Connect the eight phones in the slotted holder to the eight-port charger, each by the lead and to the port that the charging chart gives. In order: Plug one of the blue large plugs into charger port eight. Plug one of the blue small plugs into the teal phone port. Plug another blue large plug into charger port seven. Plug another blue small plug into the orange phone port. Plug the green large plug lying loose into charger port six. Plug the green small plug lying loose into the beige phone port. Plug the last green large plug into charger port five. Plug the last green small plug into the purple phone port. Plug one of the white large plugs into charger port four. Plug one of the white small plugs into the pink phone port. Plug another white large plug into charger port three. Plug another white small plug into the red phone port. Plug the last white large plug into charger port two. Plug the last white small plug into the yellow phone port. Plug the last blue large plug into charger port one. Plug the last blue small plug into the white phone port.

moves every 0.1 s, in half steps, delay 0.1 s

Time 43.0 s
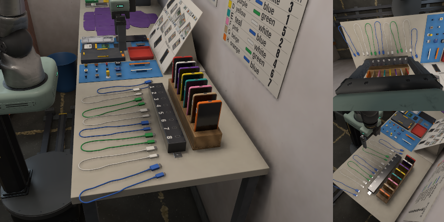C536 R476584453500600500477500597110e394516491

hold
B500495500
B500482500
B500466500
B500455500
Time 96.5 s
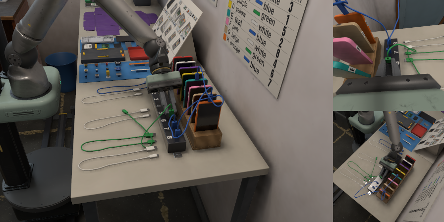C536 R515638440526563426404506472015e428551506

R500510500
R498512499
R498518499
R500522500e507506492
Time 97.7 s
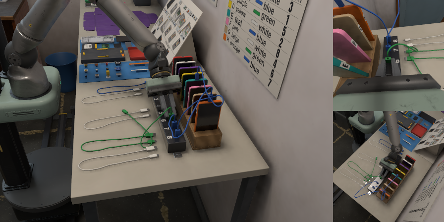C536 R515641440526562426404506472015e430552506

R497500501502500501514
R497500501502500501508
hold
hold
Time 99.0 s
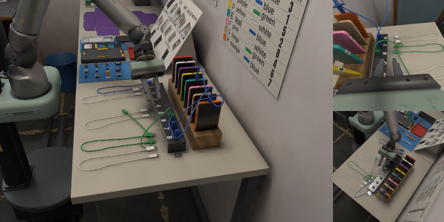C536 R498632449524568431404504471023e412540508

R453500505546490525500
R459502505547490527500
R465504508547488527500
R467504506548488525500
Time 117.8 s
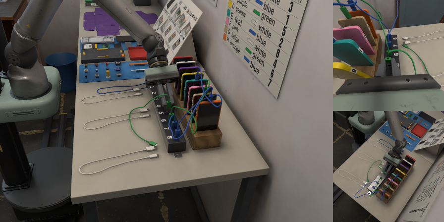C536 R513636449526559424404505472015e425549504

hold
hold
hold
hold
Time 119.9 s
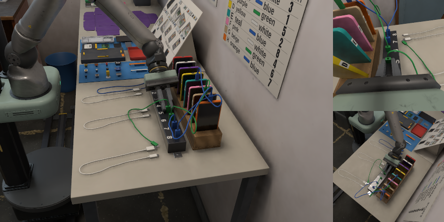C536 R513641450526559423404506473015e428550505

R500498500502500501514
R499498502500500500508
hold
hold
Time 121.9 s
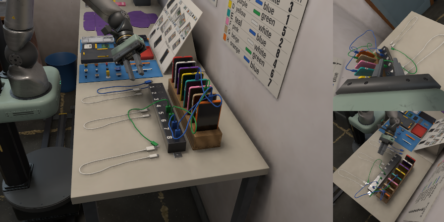C536 R485617458533550420424564509028e394533511

R493498457519526456497
R502502456521526457500
R506504457525526458500
R510504459525526458500
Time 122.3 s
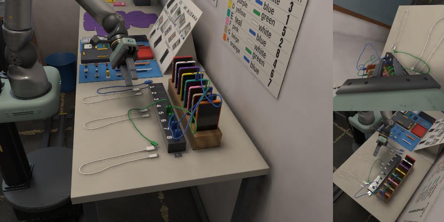C536 R484616448533551421454582533027e392533509

R511504457525526458500
R511504457525524458500
R509502456525524458500
R508504458525524458500
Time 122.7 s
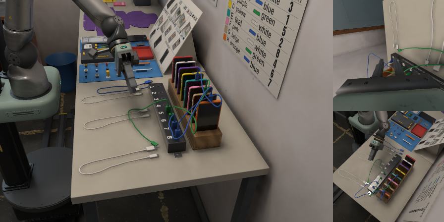C536 R486617437536555425495582558027e395534506

R509504456525524458500
R509504456525524458500
R509506456525526458500
R511510461526526461500e514508480
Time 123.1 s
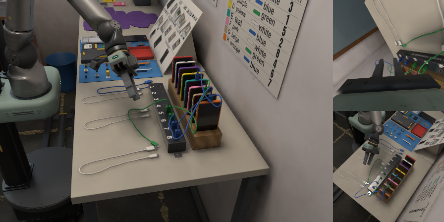C536 R488618428540557428531565569027e398535504

R511518466528526462500e517510479
R516530476529528464500e527512481
R524544494530530469500
R529556507533532470500
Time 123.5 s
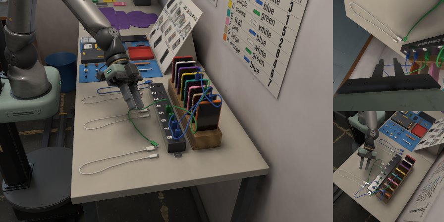C536 R490623422542560432558540571027e401537500

R533564515536532473500
R533568513533528476500
R530564505527524481500
R526548493515514489500
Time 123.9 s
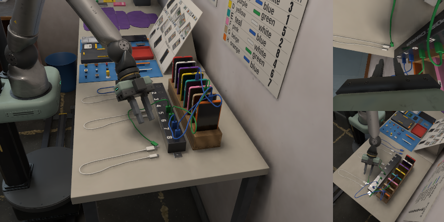C536 R497636424540568439579508561027e412542496

R517530483506504496500
R510514487
hold
hold
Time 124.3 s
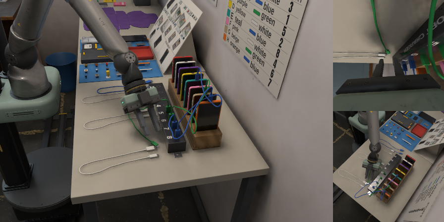C536 R501644421539571441583500555027e418546493

hold
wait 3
R503512497
R507522494500502500500
R507528492
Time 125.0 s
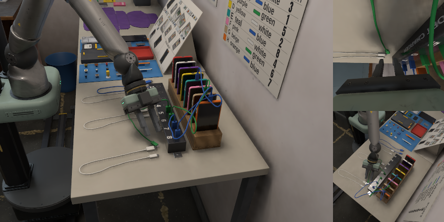C536 R502645421540571441583500556027e419547493

R505528493500502500500
R503526497
R501518498
R498510499
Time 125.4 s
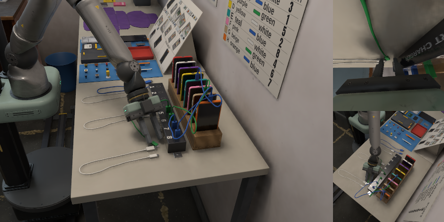C536 R503651420539571441584500555027e425550494

hold
hold
hold
R500500500500500500473
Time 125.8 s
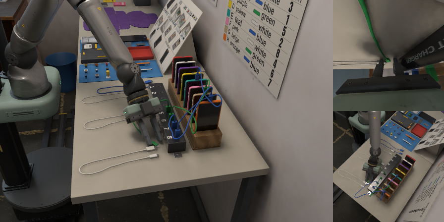C536 R503652420539571441584500555027e425551494

hold
hold
hold
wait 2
R498480499
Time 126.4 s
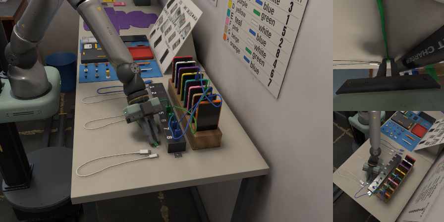C536 R503652420539571441584500555011e425551494

R496458500497500501500
R487434506491494507500
R480422512482486512500
R473428519471478519500e449466527
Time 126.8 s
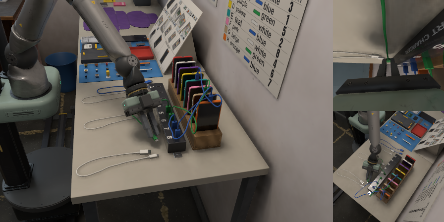C536 R502643420538570439583504556011e419547494

R471442525463474522500e455472532
R472448528460472525500
R472448528462472526500
R475448526461472528500
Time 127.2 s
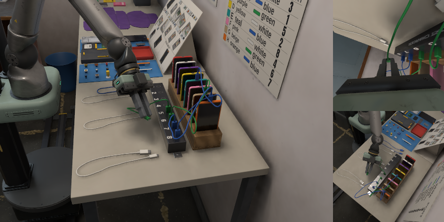C536 R495629425540559430568532566011e408540501

R476446527462472530500
R480446529463474533500
R486444531465476534500
R492440531466478536500
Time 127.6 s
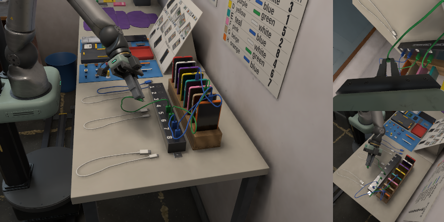C536 R490617432544548424542564564011e398535506

R496440533469480540500
R500440532471482542500
R504442534470482544500
R509446536472482545500
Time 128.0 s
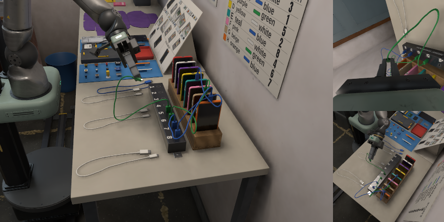C536 R489604439543542420509586550011e390533509

R514450536473482545500
R522458537478480545500
R527466541480480546500
R535478542483478549500
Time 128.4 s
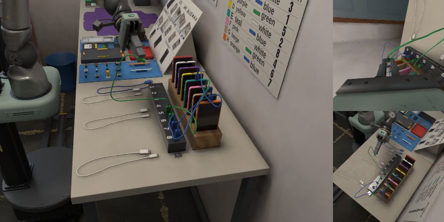C536 R492593447541541418472591532011e387532511

R541488542487478551500
R548496541491478550500
R552504542495478550500
R555510541497476551500
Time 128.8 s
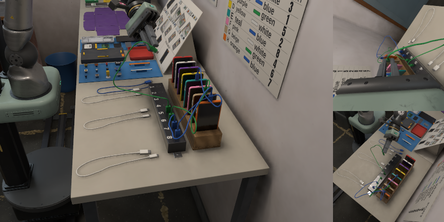C536 R501589456537548420436576515011e394534512

R555510541495476550500
R557512542495478550500
R559514542497478551500
R559516542497476551500
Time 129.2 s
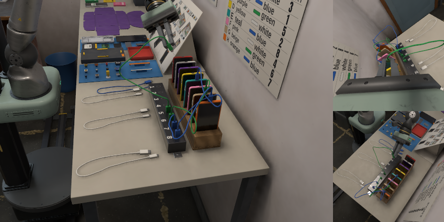C536 R513592465530559425411546501011e407538512

R557520540497476551500
R554540532499478545500
R547560518501480537500
R528556507502488522500
